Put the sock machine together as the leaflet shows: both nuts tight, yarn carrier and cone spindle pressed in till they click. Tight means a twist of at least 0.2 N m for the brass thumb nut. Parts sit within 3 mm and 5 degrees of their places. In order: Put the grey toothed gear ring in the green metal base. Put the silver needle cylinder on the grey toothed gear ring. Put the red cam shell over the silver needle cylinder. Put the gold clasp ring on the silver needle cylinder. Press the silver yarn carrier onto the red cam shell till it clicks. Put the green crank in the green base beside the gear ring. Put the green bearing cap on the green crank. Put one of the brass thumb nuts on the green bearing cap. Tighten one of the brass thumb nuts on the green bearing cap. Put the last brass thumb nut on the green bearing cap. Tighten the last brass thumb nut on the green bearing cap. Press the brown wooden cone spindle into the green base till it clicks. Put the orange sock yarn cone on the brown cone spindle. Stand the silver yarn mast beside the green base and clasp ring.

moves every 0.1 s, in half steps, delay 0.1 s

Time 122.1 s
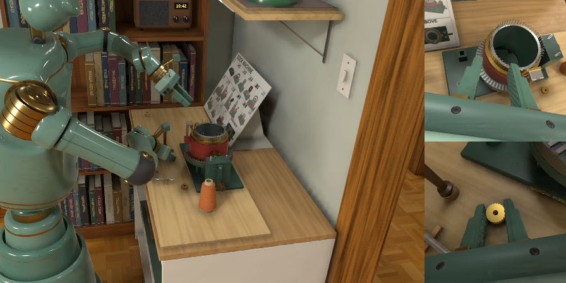C529 R473715612544565561581500442024e457664508 L488662617575565488483501402034e402628681

hold
hold
hold
hold
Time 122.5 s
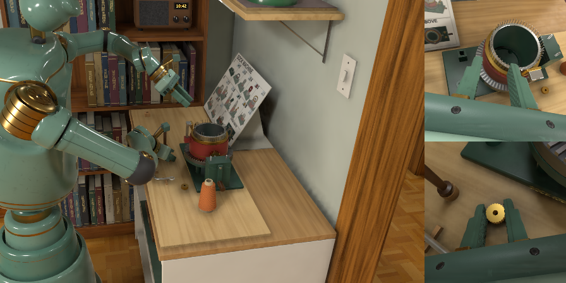C529 R473715612544565561581500441023e457663508 L488662617575565488483501402034e402628681

R500492500
R497480499
R490464487500502500500
R480454472502504499500
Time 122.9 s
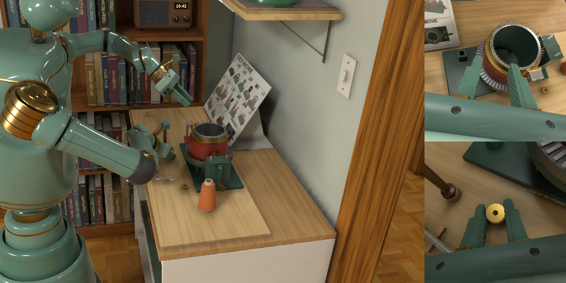C529 R472712611544565561581500441023e457663508 L488663617575565488483501402034e402628681

R479454448502508499500
R486456431500510500500
R508456422500510500500
R532456421500510500500
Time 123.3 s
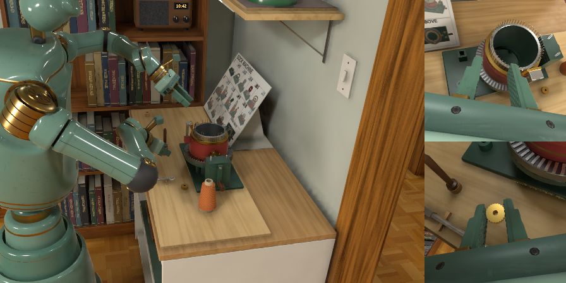C529 R469702599548565559577501437023e459663499 L488662617575565487483501402034e402628681

R544454423498510501500
R549454425498510501500
R554454425500512500500
R555454427500512500500
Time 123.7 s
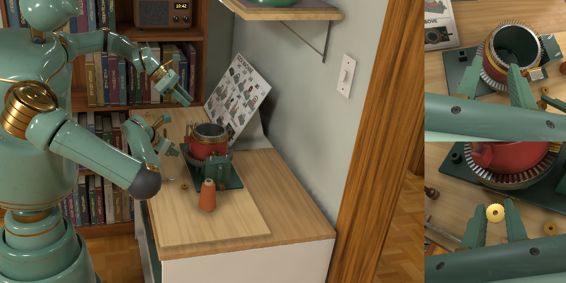C529 R478692582552565555572501431023e463657483 L488662617575565487483501402034e402628681

R561456431500510500500
R568460438500510500500
R574470455500510500500
R576478474499510498500
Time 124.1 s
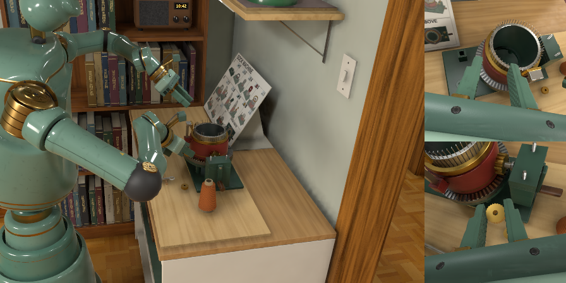C529 R492683568556565551567501426023e464648469 L488662617575565487483501402034e402628681

R561486485
R539492493500504500500
R518496496
R504498498
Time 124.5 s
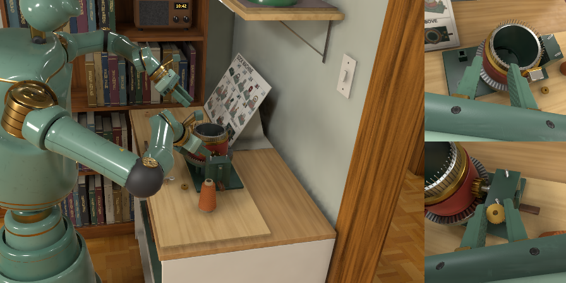C529 R504681565558565549563501423023e466643466 L488662617575565488483501402034e402628681

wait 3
R498500501
hold
R498500501
hold
hold
R504502505
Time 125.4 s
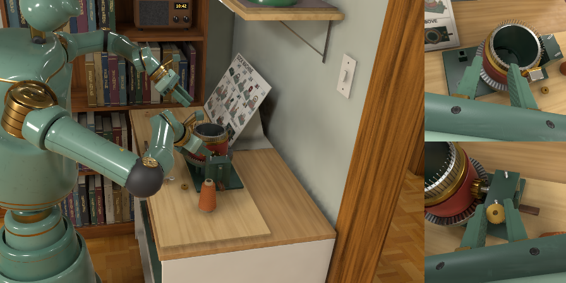C529 R504681565558565549563501423023e466643467 L488662617575565488483501402034e402628681

R510504508
R517506514499500498500
R522506519
R518506516
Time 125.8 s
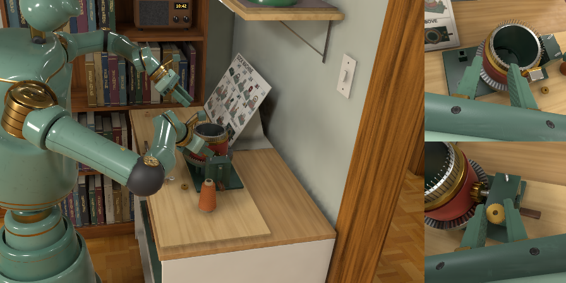C529 R506682567559565548563500423023e466644469 L488662617575565488483501402034e402628681

R510504508
R503502503
hold
hold
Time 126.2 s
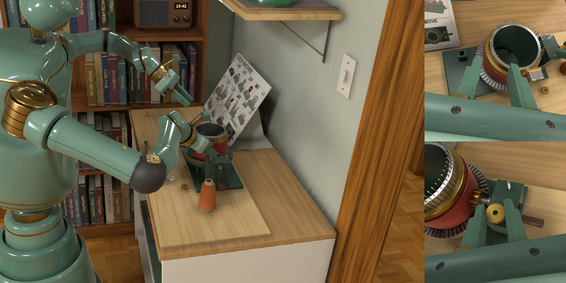C529 R509683569559565548563500423023e467644472 L488662617575565488483501402034e402628681

hold
R498500501497500499500
R498502501
R500506500
R499510498
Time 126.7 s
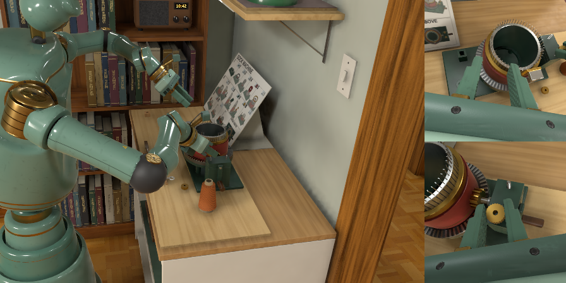C529 R509684570559565548563499423023e467644472 L488662617575565488483501402034e402628681

R497514499
R500516500
R500508500
R497504499
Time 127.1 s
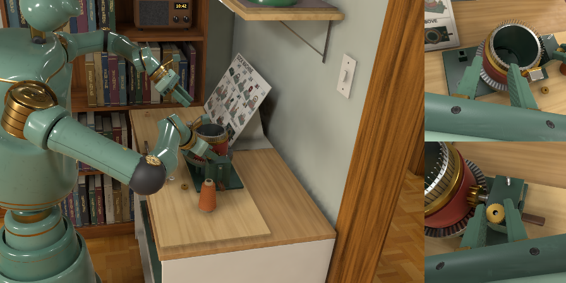C529 R509687569559565547563499423023e466646472 L488663617575566488483501402034e402628681

hold
hold
R498500501500500500514
R497498499
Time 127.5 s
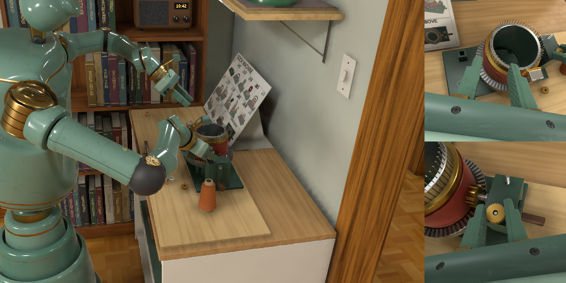C529 R509687569559565548563499423023e466646472 L488662617575565488483501402034e402628681

hold
R499496498
R500488500
R500478500497502503500
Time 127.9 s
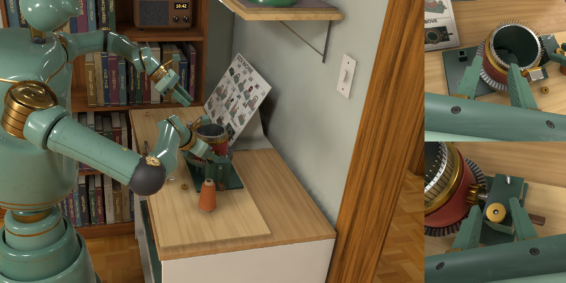C529 R509687569559565548563499423037e466646472 L488662617575565488483501402034e402628681

R496480495490510518500
R491488491482518532500
R489494490478524543500
R484498490474528549500
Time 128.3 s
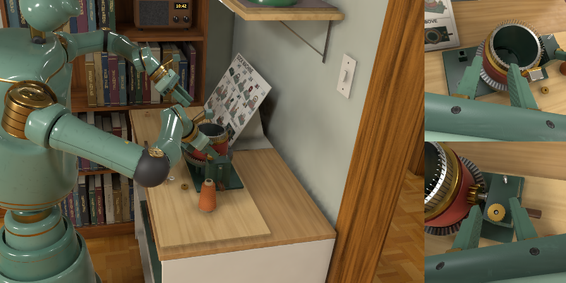C529 R508683568553575539557501418037e469640476 L488662617575565488483501402034e402628681

R482500489473528552500
R482500489475528551463
R482500489476528548500
R482498490478524543500
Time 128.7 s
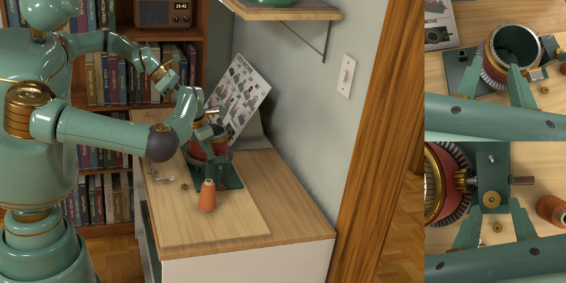C529 R505684566526596514538503407033e473631488 L488662617575565488483501402034e402628681

R487496495484518532500
R492496497489512520500
R495498498494504511500
hold
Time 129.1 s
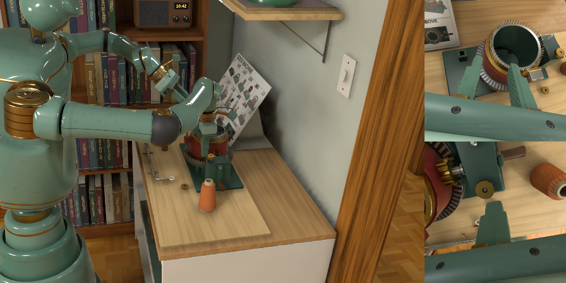C529 R502684564502600500524499403000e473626498 L488663617575565488483501402034e402628681

R498500501500500500500
hold
R499502498
R499510498
R499518498502502499500
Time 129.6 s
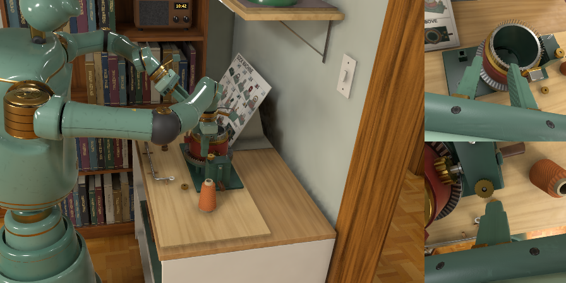C529 R502684564500600499523499403000e473626499 L488662617575565488483501402034e402628681

R499522498
R500522500501502497500
R500514520
R498504538
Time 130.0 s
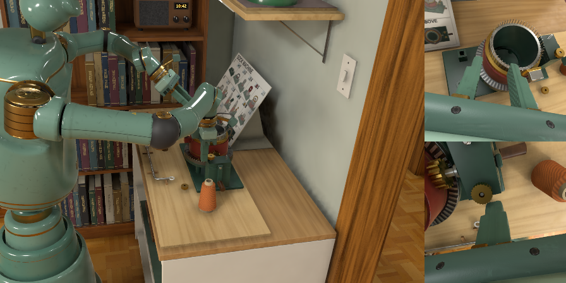C529 R502688564501600500522500403000e473629498 L488662617575565488483501402034e402628681

R502498539
R512498527
R534498517
R548498509
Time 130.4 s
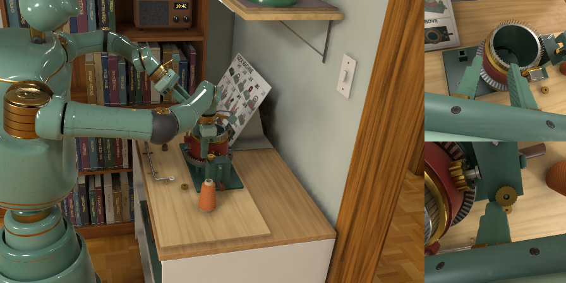C529 R502689571501600500522499402000e471630507 L487662617575565488483501402034e402628681

R540498497
R528498485
R523498463
R517498446499500498500
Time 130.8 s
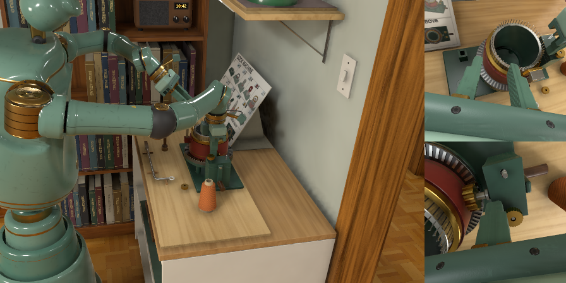C529 R510689573501600500522500402000e470630513 L488663617575565488483501401034e402628681

R499498450
R482498466
R463496482e507494462
R453496488e507492462
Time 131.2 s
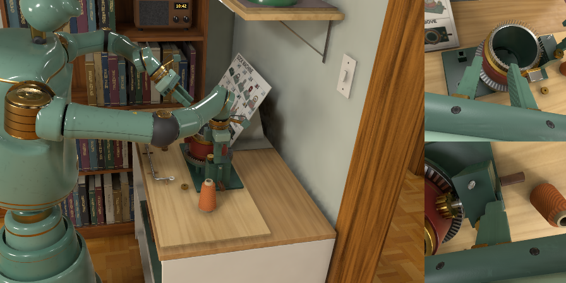C529 R512689564502600500522500402000e472631503 L488662616574566487482501402034e402628681

R456496500
R468498512
R477498532
R484498547
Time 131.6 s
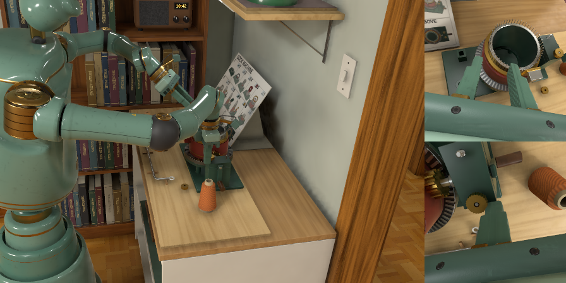C529 R504689563502600500522499402000e472630498 L488662616575566488483501402034e402628681

R498498543
R513498529
R532498518
R546498510
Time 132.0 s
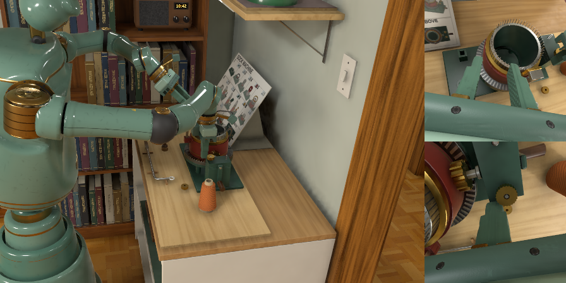C529 R503689572501600500522500402000e471630507 L487662617575565488483501402034e402628681

R540498497
R528498485
R523498463
R515498447
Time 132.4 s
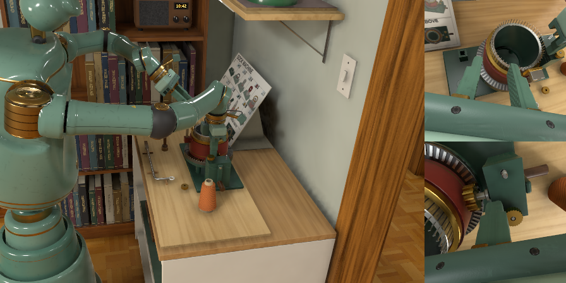C529 R510689574500600501522500403000e470630513 L488663617575565488483501401034e402628681

R499498450
R482498466
R463498482
R453498488
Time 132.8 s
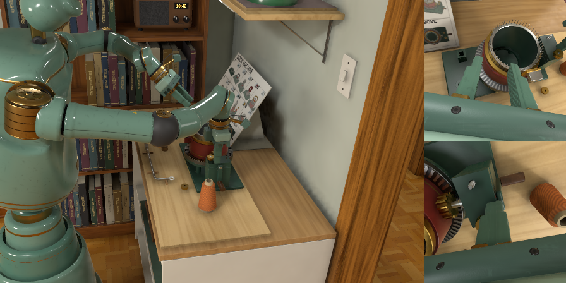C529 R512689564502600500522500402000e472631503 L488662616574566487482501402034e402628681

R456498500
R468498512
R476498533
R485498549
